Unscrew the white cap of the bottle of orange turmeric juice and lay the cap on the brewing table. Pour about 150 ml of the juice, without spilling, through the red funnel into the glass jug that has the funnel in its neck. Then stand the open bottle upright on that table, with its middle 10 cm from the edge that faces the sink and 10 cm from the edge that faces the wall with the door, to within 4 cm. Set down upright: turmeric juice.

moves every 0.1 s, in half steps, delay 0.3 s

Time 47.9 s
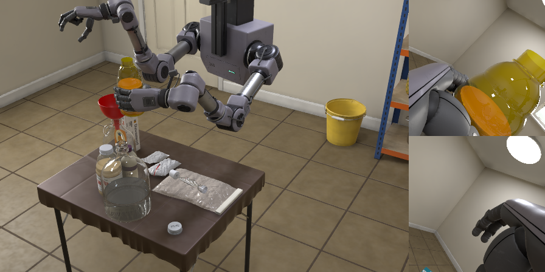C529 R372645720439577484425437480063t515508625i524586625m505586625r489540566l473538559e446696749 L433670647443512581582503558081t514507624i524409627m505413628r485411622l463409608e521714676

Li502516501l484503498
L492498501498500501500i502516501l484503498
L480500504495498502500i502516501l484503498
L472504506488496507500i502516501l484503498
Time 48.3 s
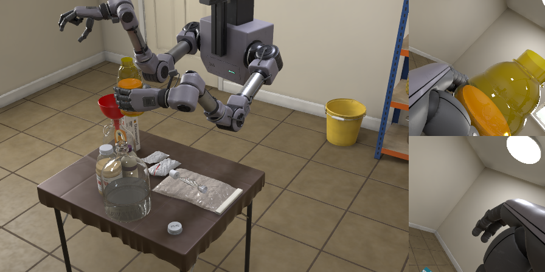C529 R372645720439577484425437480063t515508625i524586625m505586625r489540566l473538559e446696749 L433670647443512581582503558081t514507624i525409627m505413628r485411622l463409608e521714676

L467506506479494512500i502516501l484503498
L467510504473492514500i502516501l484503498
L464510503472490515500i502516500l484503498
L464512503472490515500i502516500l484503498
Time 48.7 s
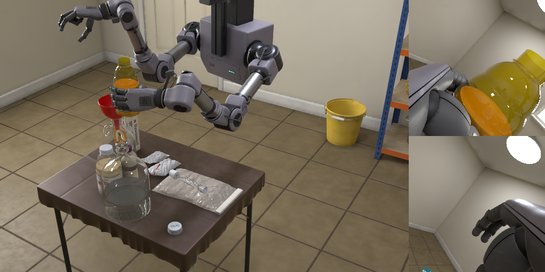C529 R372645720439577484425437480063t515508625i524586625m505586625r489540566l473538559e446696749 L428671648440516578580512559081t514507624i525409627m505413628r485411622l463409608e517715679

L464514503470492516500i502515501l484503498
L465516505469492514500i503514501l484503498
L465516505469490514500i502515501l484503498
L464518507469490514500i502516501l484502498
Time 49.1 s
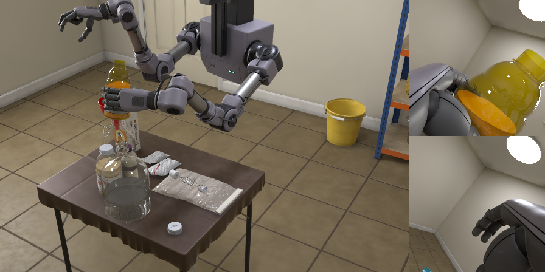C529 R372645720439577484425437480063t515508625i524586625m505586625r489540566l473538559e446696749 L420675649432525569573534559080t515507624i524410626m505413628r485411622l463410609e513717683

L466520506471492513500i502516501l484502498
L467520510470492511500i502516501l484502498
L468520512470490511500t501465503i502516501l484502498
L470518516468492512500i502516501l484502498
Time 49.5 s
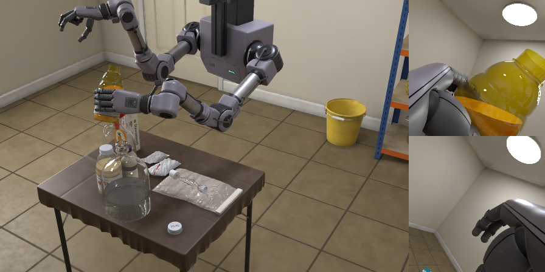C529 R372645720439577484425437480063t515508625i524586625m505586625r489540566l473538559e446696749 L412680650425532558565554554081t515507624i524409626m505413628r485411622l463410609e510720688

L473520518468492512500i502516501l484502498
L477522521469492509500i502516500l484502498
L479522527471492508500i502516500l484502498
L482520528476494506500i503515501l484502498
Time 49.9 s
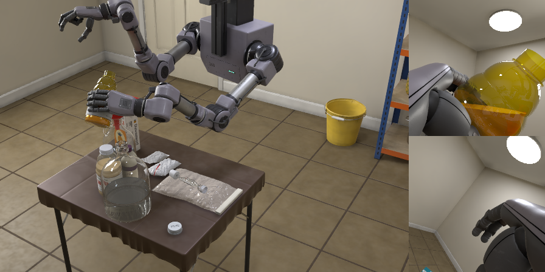C529 R372645720439577484425437480063t515508625i524586625m505586625r489540566l473538559e446696749 L406685653419537545556570544081t515508624i524409627m505413628r485411622l463410609e507723693

L487514525486496504500i503514501l484502498
L494508516i503514501l484502498
L498500505498500501500i503515501l484502498
Li503515501l484502498
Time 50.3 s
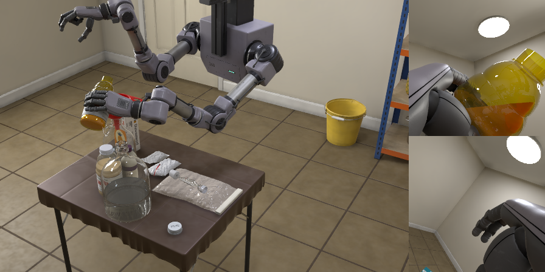C529 R372645720439577484425437480063t515508625i524586625m505586625r489540566l473538559e446696749 L401691659415540535551579534081t515508624i524409626m505413628r485411622l463410609e505728700

Li503515501l484502498
Lt500465503i502516501l484502498
Li502516501l484502498
Li503516501l484502498
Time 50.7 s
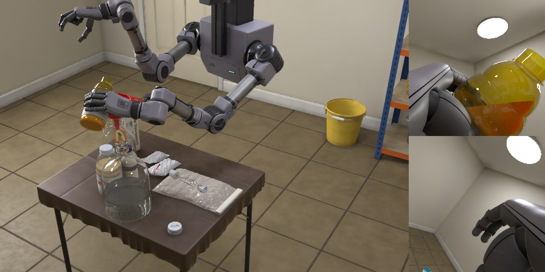C529 R372645720439577484425437480063t515508625i524586625m505586625r489540566l473538559e446696749 L401691659415539535551579534081t516508624i524409626m505413628r485411622l463410609e505729701

Li503516500l484502498
L499494498i503516500l484502498
Li503515501l484502498
L499496498i503514501l484502498
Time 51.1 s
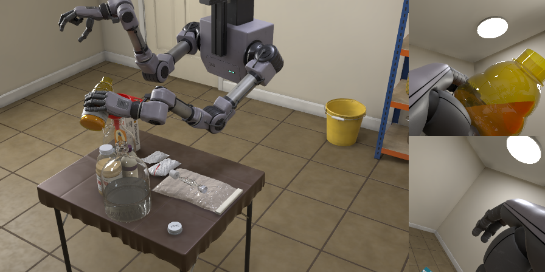C529 R372645720439577484425437480063t515508625i524586625m505586625r489540566l473538559e446696749 L401691659415539535551579534081t515508624i524410626m505414628r485411622l463410609e505729700

Li503514501l484502498
L499496498498500501500i503515501l484502498
L500498496494500501500i503515501l484502498
L499498494490500502500i503515501l484502498
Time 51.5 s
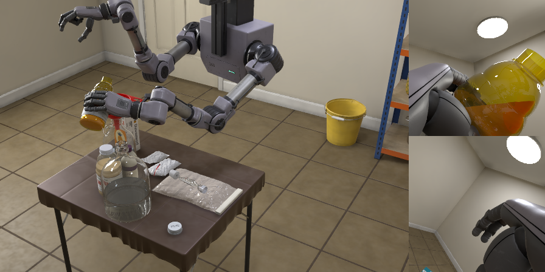C529 R372645720439577484425437480063t515508625i524586625m505586625r489540566l473538559e446696749 L401691659415540535551579534081t515508624i524409626m505414628r485411622l463410609e505728700

L499498494485500505500i503515501l484502498
L499498492481500506500i503515501l484502498
L499498492478500505500i503516501l484502498
L499498494476500506500i503516501l484502498
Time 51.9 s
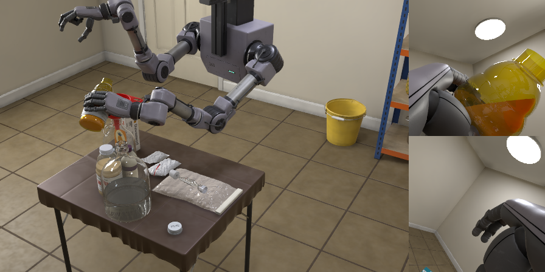C529 R372645720439577484425437480063t515508625i524586625m505586625r489540566l473538559e446696749 L401691658414540532549582529081t515508624i524409626m505414628r485411622l463410609e505728699

L500496496476500506500t501457502i499517500m500522494r500504499l500502501
L500494496476500506500
L499490498478500505500
L499490498480500504500m500522494r500505500l500502501
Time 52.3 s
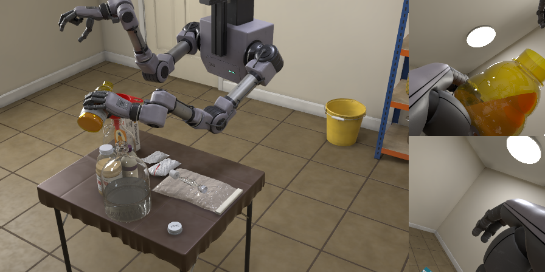C529 R372645720439577484425437480063t515508625i524586625m505586625r489540566l473538559e446696749 L401692656412541525545588515081t516508624i524409626m505413628r486411622l463411609e506727698

L500490500486502504500
L502492499490500502500
hold
L500494500498500501500
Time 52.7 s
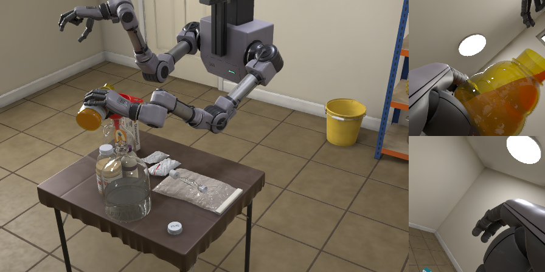C529 R372645720439577484425437480063t515508625i524586625m505586625r489540566l473538559e446696749 L401690656411540520542591502080t516507624i524410626m505413628r486412622l463411609e506726696

L498494501498502501500
hold
L499496498498500501500
L501496497
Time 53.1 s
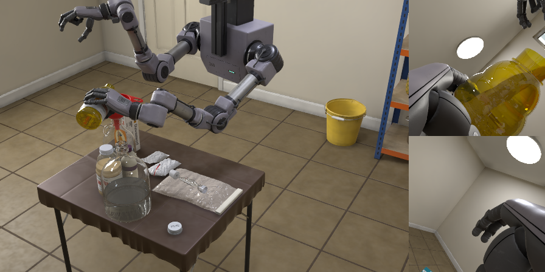C529 R372645720439577484425437480063t515508625i524586625m505586625r489540566l473538559e446696749 L401690656410540519541591500080t516507624i524410626m505413628r486412622l463412609e506726696

L502496499497500499500
L500494500
L499494498496500502500
hold
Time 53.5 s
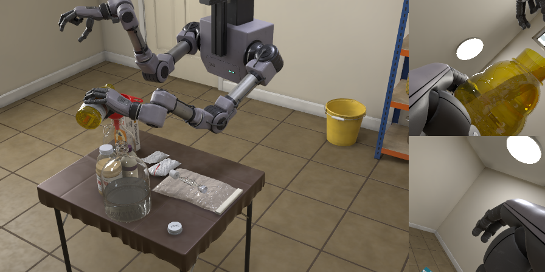C529 R372645720439577484425437480063t515508625i524586625m505586625r489540566l473538559e446696749 L401690656410540519541591499080t516507624i524410626m505413628r486412622l463412609e506726696

L500496500
L500496500497500499500
hold
L499494498498500501500
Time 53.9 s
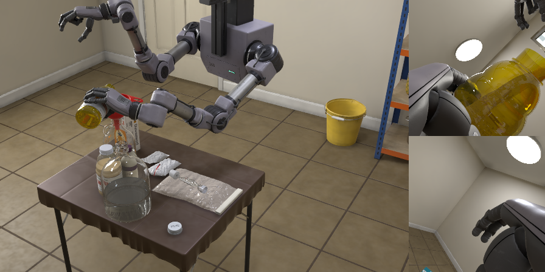C529 R372645720439577484425437480063t515508625i524586625m505586625r489540566l473538559e446696749 L401689656410540518540592498080t516507624i524410626m505413628r486412622l463412609e506726696

L500494500498500501500
hold
L500496500498500501500
hold
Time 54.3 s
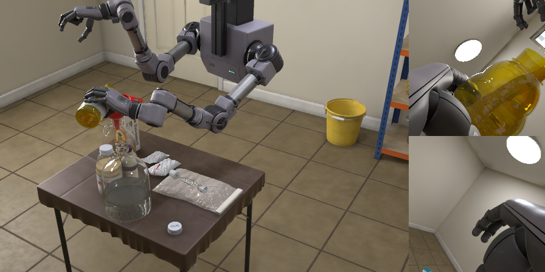C529 R372645720439577484425437480063t515508625i524586625m505586625r489540566l473538559e446696749 L401689656410540518540592496080t516507624i524410626m505413628r486412622l463412609e506725696

L499496498497500499500
L499496498496500500500
hold
hold
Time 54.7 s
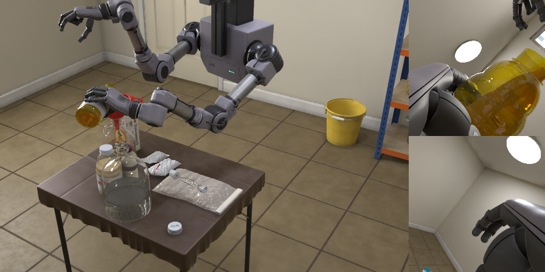C529 R372645720439577484425437480063t515508625i524586625m505586625r489540566l473538559e446696749 L401689656410540517540592496080t516507624i524410626m505413628r486412622l463412609e506725696

L502496499498500501500
L500496500500500500500
L499500498504500498500
L499502498512500497500
